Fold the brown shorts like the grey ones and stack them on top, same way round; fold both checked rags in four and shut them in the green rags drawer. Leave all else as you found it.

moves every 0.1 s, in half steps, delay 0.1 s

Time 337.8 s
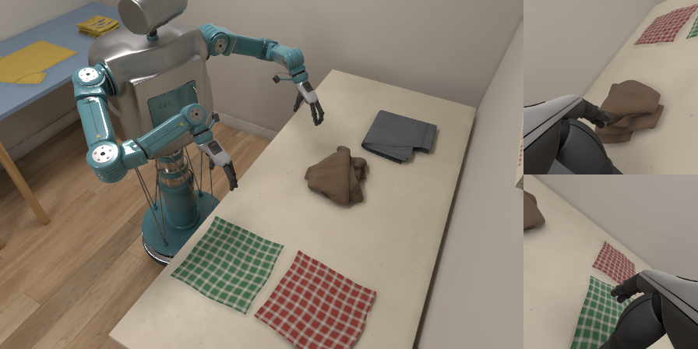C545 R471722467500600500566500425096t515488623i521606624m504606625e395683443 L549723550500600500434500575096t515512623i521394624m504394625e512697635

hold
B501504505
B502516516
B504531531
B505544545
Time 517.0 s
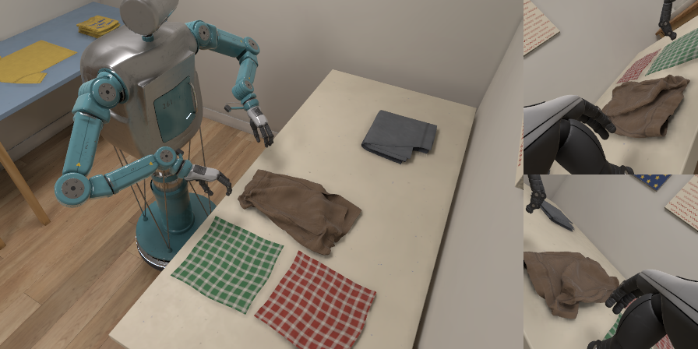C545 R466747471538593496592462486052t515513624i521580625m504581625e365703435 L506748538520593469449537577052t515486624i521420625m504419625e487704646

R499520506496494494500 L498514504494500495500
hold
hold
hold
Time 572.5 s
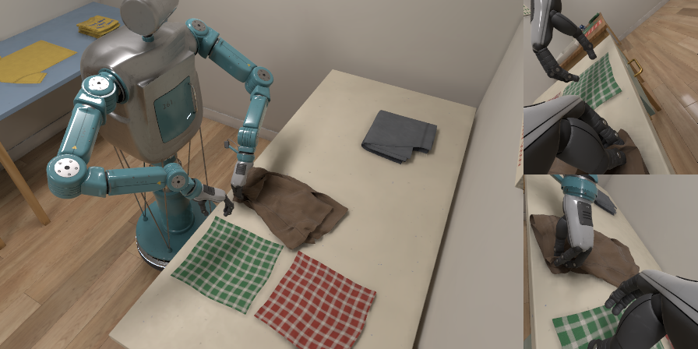C545 R464748450500600500599500512049t515515624i521579626m504578625e375678424 L482766485500600500524500597000t514466625i522451625m504450625e503702578

Lt501512500i500479501m501483501
L500504500t501516500i499480500m500484500
Lt501515500i499482499m500487501
Lt501511500i499487498m500493500
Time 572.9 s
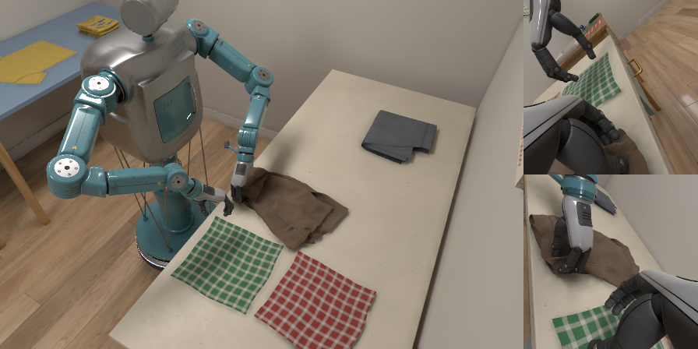C545 R464748450500600500599500512049t515515624i521579626m504578625e375678424 L482766485500600500524500597032t515477624i521429625m504431625e503702578

Lt500508500i500494499
Lt500505500i501502500
Lt500496500i501501501m500501500
Lt501486499i500505501m500503500
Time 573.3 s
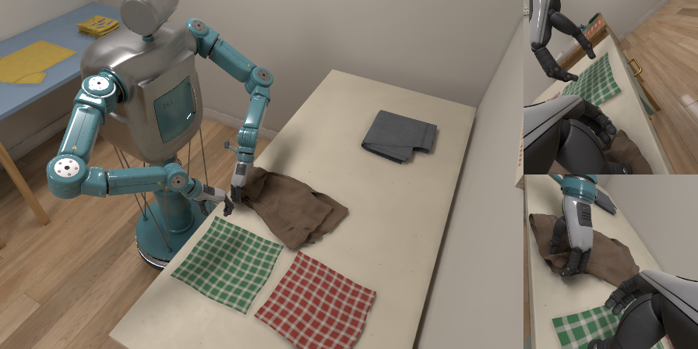C545 R464748450500600500599500512049t515515624i521579626m504578625e375678424 L482766485500600500524500597040t515482624i521425625m504428625e503702577

Lt501478496i499509499m500506498
Lt502476494i499512498m500507498
Lt501485496
Lt500498500i500502499m500503500
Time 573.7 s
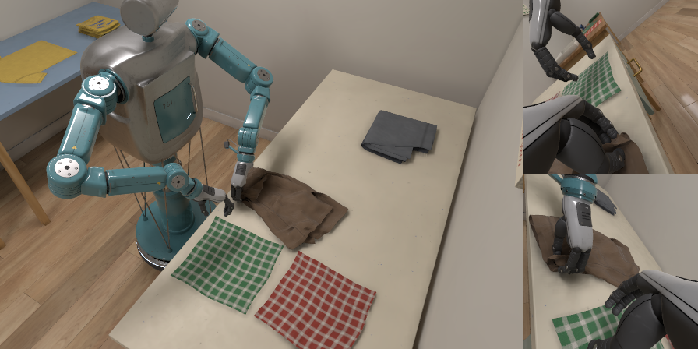C545 R464748450500600500599500512049t515515624i521579626m504578625e375678424 L482766486500600500524500597012t516461620i520433624m504434623e503702578

Lt499505503i501498501m500501501
Lt499507503
Lt499506502i500497501m500500501
Lt500504502m500501501
Lt500504502
hold
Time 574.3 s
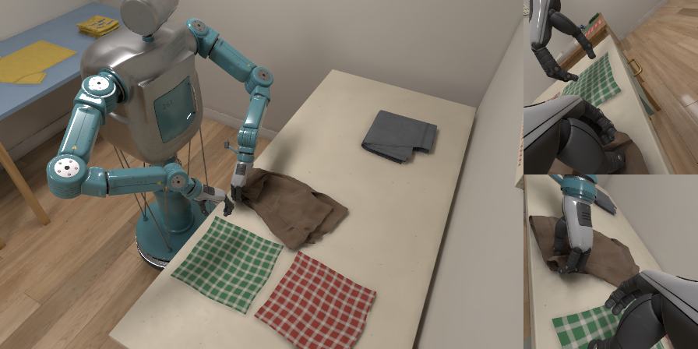C545 R464748450500600500599500512049t515515624i521579626m504578625e375678424 L482766485500600500524500597018t515466623i521431625m504436625e503702578

Rt500501500i500499500m500499500
Rt500502500i500498500 L500492500t500504501i500499501m500499500
Rt500507499i500495499m500497499 L502476501t500509501i500497501m500494501
R502500505t500502500i500497500m500497500 L506464507500498500500t500513500i501495500m500490500
R508502512500502500500t500504500i500496500m500498500 L509460518500494500500t500512500m500490500
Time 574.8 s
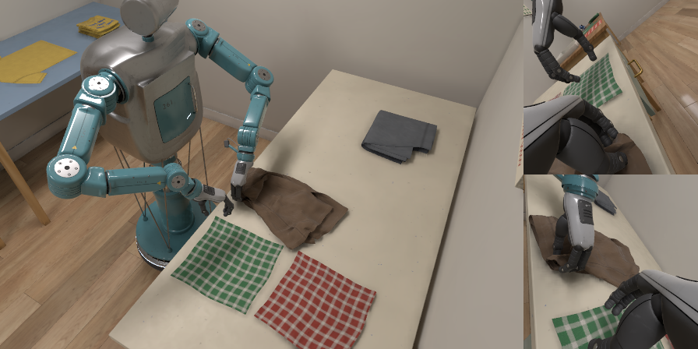C545 R465748450500600500599500512042t515519624i521575625m504576625e375678424 L482763486500600500524500597026t515472624i521429625m504433626e504701579

R510502520500504500500t500510499i500493499m500496499 L513462524500486500500i500497500
R513502524500508500500t500500501i500501500m499500500e522504501 L513466528500476500500
R514504526500510500500m500501500 L514474531500470500500
R516504527500510500500t500494501 L517480534500470500500
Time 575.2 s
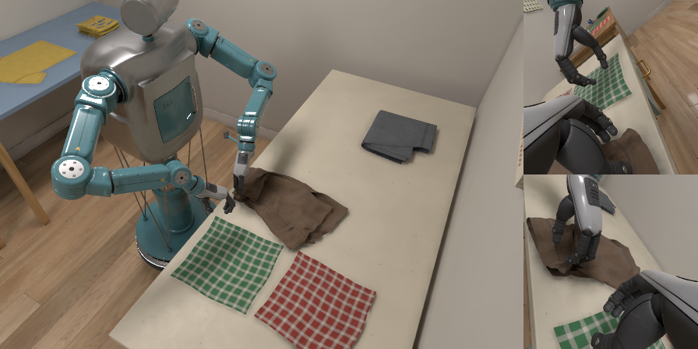C545 R467748454500600500600500507035t515523624i521572625m504574625e380679424 L485755491501600499511500599041t515481624i521425625m504425625e507699586

R517504530500510500500t500497500 L518486537502470501500
R520504533500510500500 L518488537501470503500
R519504535500510500500 L516490536500470500500e504502535
R519504535500508500500 L517492534500470500500
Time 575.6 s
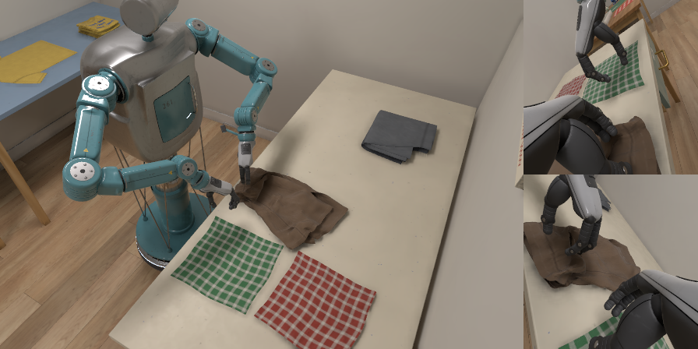C545 R470749460500600500600500501042t515519625i521575625m504575625e384682425 L488752498500600500492500600042t515481624i521425625m504425625e508700592

R519506535500508500500 L515498534500470500500
R521508536500510500500 L514500533500468500500
R521508536500510500500 L514502531500468500500
R523508537500510500500 L514504531502470501500
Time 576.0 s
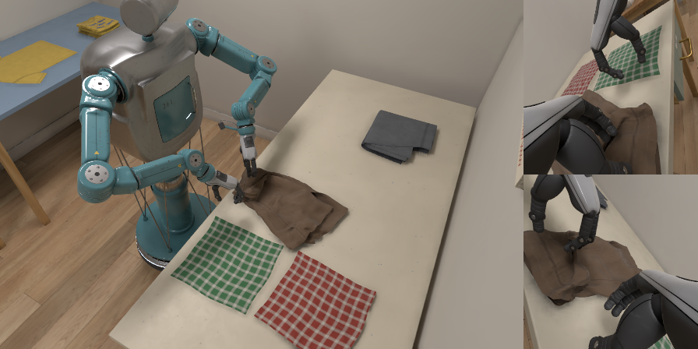C545 R475751469500600500600500493042t515518624i521575625m504575625e393688428 L492751506500600499466501594042t515481624i521425625m504425625e507703600

R522508539500510500500 L513506530502470501500
R520510538498508499500 L513508530501470498500
R518508533498508499500e536514517 L511506525501474498500
R514506526500506500500 L509504518500480500500
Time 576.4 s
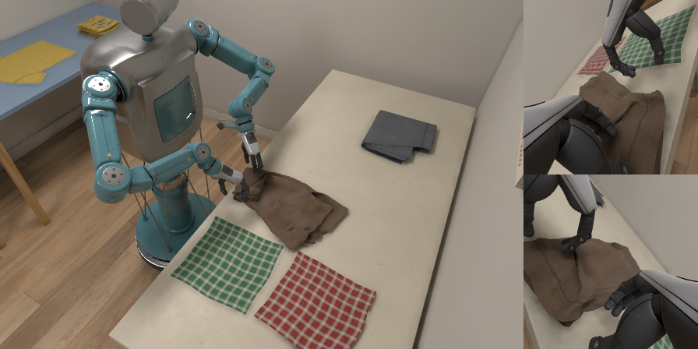C545 R479752476500600500599500487042t515518624i521575625m504575625e400692431 L495752512500600500449500586042t515481624i521425625m504425625e505705603

R509504515 L506502511500488500500
R504502506 L502502505
hold
hold
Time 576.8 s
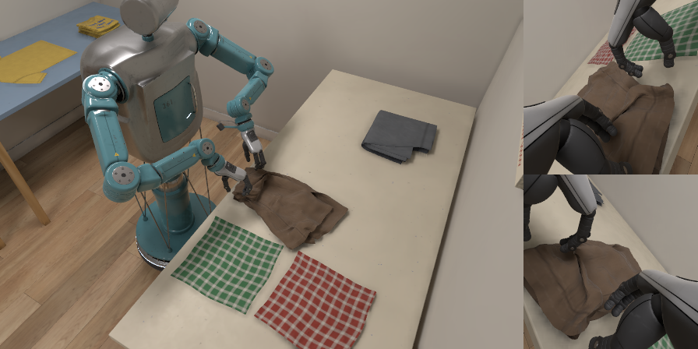C545 R481753479500600500599500484042t515518624i521575625m504575625e404693433 L496753514500600500440500580042t515481624i521425625m504425625e505706604

R499500502t500501500i500499500 Lt500499500m500501500
R501508507503502499500m500499500 L499508497499500502500t500498500i500501500
R503516512507502499500t500508499i500495499m500498500 L495516496497500505500t500492499i500505499m500502499
R507528519510500498500t500503500i500498500 L494528495494500508500t500498500i500501500m500501500
R508536521512498497500t500503500i500498500 L494536493493500510500t500493499i500504499m500503499e493512510
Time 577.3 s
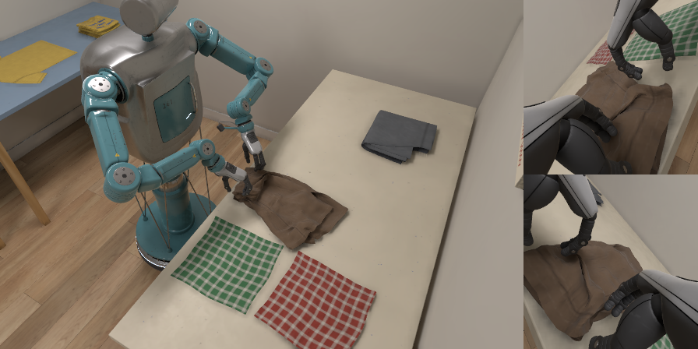C545 R481755481500600503599500484036t515522624i521572625m504574625e404696434 L495755514498600498440500580036t515477624i521428625m504426625e503708605

R507542519t501510498i500493499m500496499 L496542494494500508500t500502500i500500501m500501500e493512506
R505542513504500500500t500501500i500499500m500500501 L495544496t500498500i500502500e490514502
R501536507t500506499i500496499m500498500 L496538498t500503501i500499501m500500501
R499528502t499495501i500503501m500499501 L498528499
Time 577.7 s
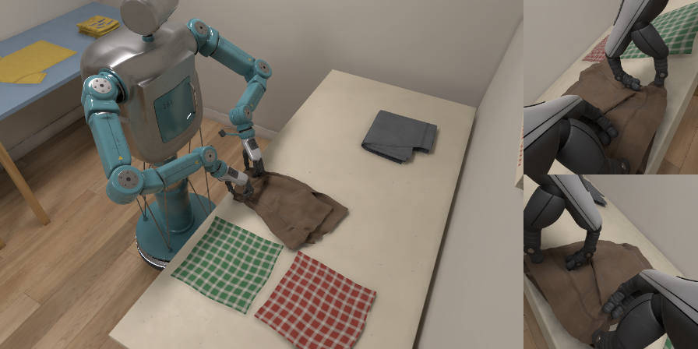C545 R483764485501600508599500484028t516527624i521569625m504572625e404701437 L494764512493600495440500580033t515476624i521429625m504427625e502710606

R500518500 L500516500
Ri501505501 Lt500501500
Rt500497500 Lt500501500
Ri501507501 Li501499500
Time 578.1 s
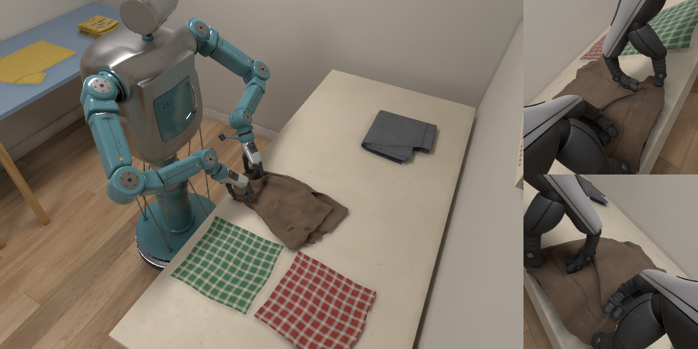C545 R483766485502600508599499484031t515523624i521567624m504571625e404701437 L494766512493600495440500580035t515478624i521429626m504428625e501711606

R497508501500500500500t501500500i500506502m500499500 Lt500501500
R497496505497502497500t500501500i500506502
R499486513494502493500t500503500i500502501 Lt500501500m499500500
R501500516493502490500t500507499i500497499m500498499 Li500499500
R502518514495502491500t500505499m500498500 Lt500501500
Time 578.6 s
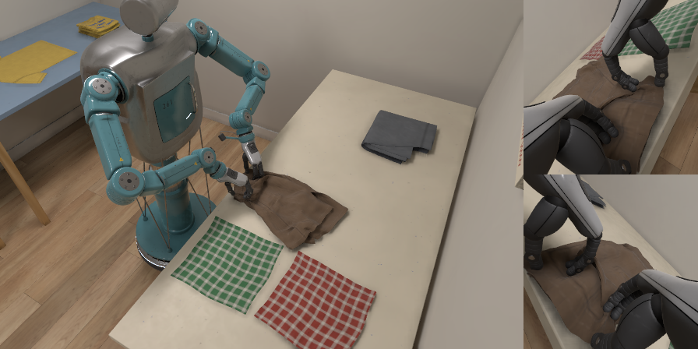C545 R483764487507600505598494483031t515525624i521571626m504570625e404704438 L494766512493600495440500580035t515478624i521429625m504428625e501711606

R501518507t500503500 Li500498500
Rt500499500i500499500
R498508504499500502500m500501501
Li500498500
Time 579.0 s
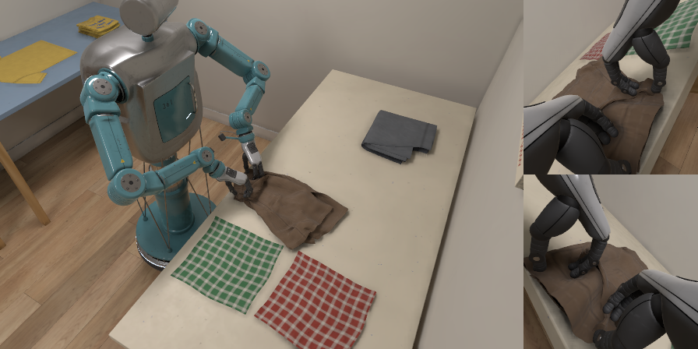C545 R483766488510599504598490483025t515528624i521568624m504567624e403705439 L494766512493600495440500580035t515479624i521428625m504428625e501711606

hold
R497506501t501501500i500499500 Lt500498500i500501500m500502500
Rt501511498i500493499m500497499 Lt500495500i500504500m500504500
Rt502521494i500486497m500494498
Rt503527490i500482494m500491497 Lt500495500i500504500m500504500
